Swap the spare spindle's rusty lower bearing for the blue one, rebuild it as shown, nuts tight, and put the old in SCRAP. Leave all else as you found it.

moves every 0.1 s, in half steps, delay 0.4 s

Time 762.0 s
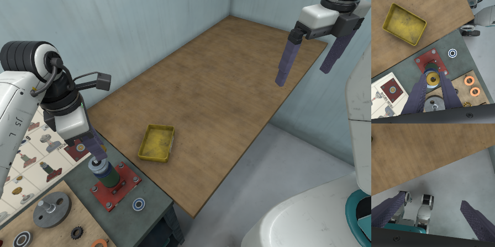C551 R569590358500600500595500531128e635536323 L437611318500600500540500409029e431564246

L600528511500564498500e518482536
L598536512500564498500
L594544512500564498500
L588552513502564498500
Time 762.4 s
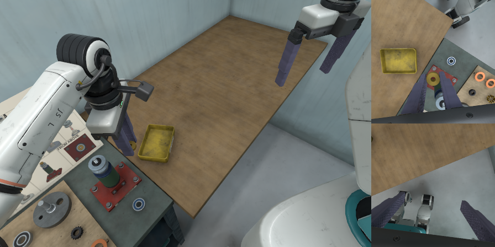C551 R569590358500600500595500531128e635536323 L460613321499600500485500401029e435560254

L584562511502564498500
L576572510500564498500
L565582509500562498500e518518556
L553590508502550498500e516522551
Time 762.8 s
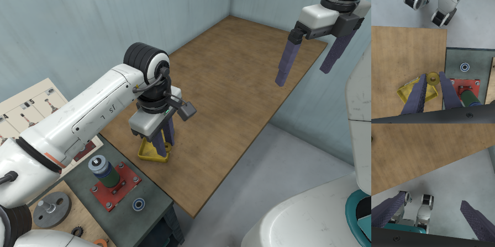C551 R569590358500600500595500531128e635536323 L479620324499600499444499417029e438558262

L539594506502536498500e513530547
L525596503500518498500
L514592502
L506572501502500500500
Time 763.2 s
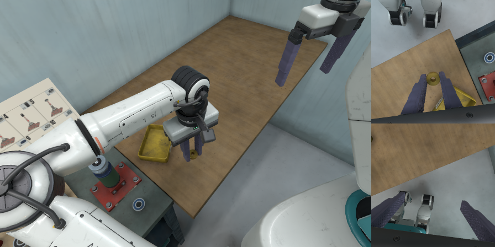C551 R569590358500600500595500531128e635536323 L496636326499600499411499454029e442561275

L500550502
L500534500
L500522500
L500510500
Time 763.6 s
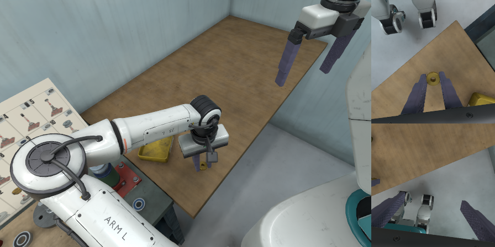C551 R569590358500600500595500531128e635536323 L503657327500600499405500470029e444568285

hold
hold
L500500500
hold
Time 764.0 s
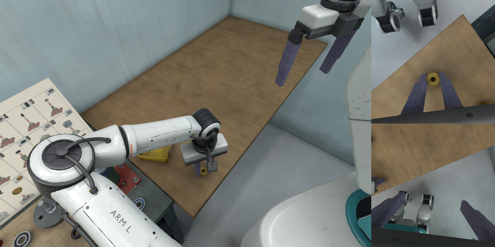C551 R569590358500600500595500531128e635536323 L503666327500600500405500470029e445572288

hold
hold
L500500500500500500519
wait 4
L500488500
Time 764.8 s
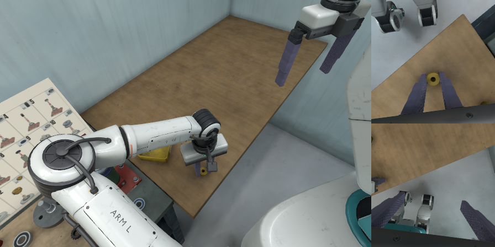C551 R569590358500600500595500531128e635536323 L503666327500600500405500470031e444572288

L500472500
L498446500500512500500
L494422499500526500500
L484408498500544500500
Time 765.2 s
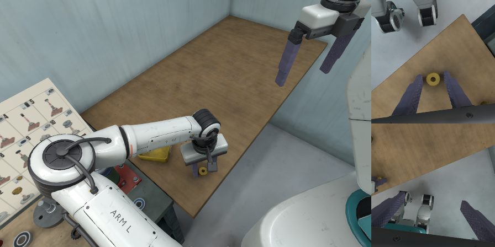C551 R569590358500600500595500531128e635536323 L503665327500600500405500470048e444572287

L474404497498560500500
L461408496498566500500
L449414495500566500520e479488454
L437422493500566500500
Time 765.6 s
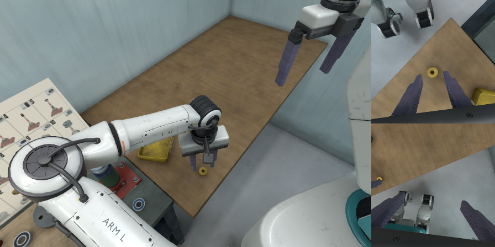C551 R569590358500600500595500531128e635536323 L502651327500600501401500484048e443568284

L428428490498568500500
L419438491498568502500
L413448491498568502500
L408456490498568502500
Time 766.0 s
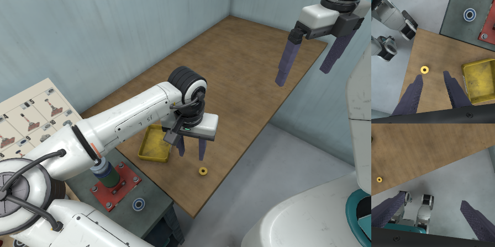C551 R569590358500600500595500531128e635536323 L492631326501600501406500534048e439565274

L404464490500566502500e482516460
L402474488500566502500e484516462
L400480489500568502500e484520465
L400486489498568502500e487520473
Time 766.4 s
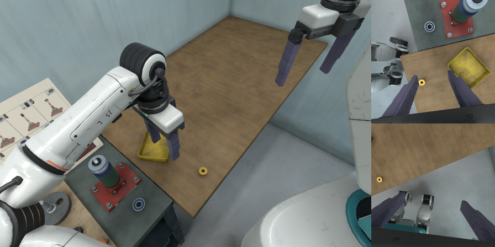C551 R569590358500600500595500531128e635536323 L474617323501600500436500576068e433567264

L400494491498568502500e493508473
L413502491500568502500e495504476
L427506492500566502500e494510483
L437512495500566502500
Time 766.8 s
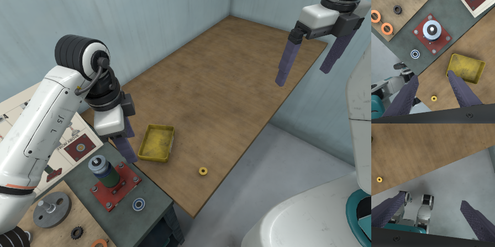C551 R569590358500600500595500531128e635536323 L452611320501600501482499598068e429572255

L447520496500566502500
L466530498500556502500
L486538500500542502500
L496548500500524502500
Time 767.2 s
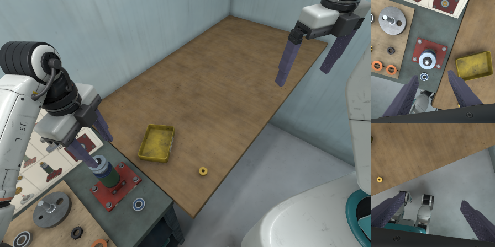C551 R569590358500600500595500531128e635536323 L434612318501600500533500594068e428574250

L500554500
L500548500
L500534500500500500460
L500518500500500500460
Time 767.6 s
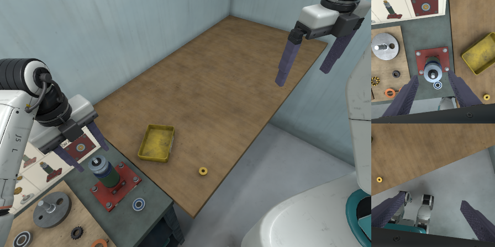C551 R569590358500600500595500531128e635536323 L428619317500600500566500575068e426578248

L500506498500500500460
hold
L500500500500500500460
L500500500500500500490
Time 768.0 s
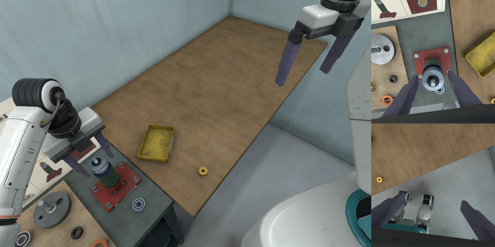C551 R569590358500600500595500531128e635536323 L428628317500600500567500574068e425582246

L500498500500500500490
L500498500500500500490
hold
hold
L500500500
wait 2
L500486500
L502468500
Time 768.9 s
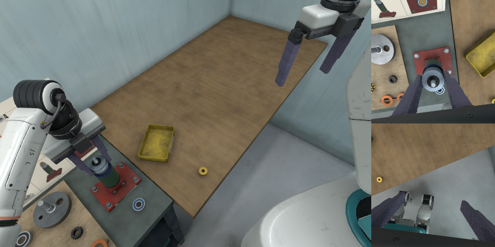C551 R569590358500600500595500531128e635536323 L428629317500600500567500574047e425583245

L502452500e505478508
L500444500e507474509
L502448500
L506460501
L517470512
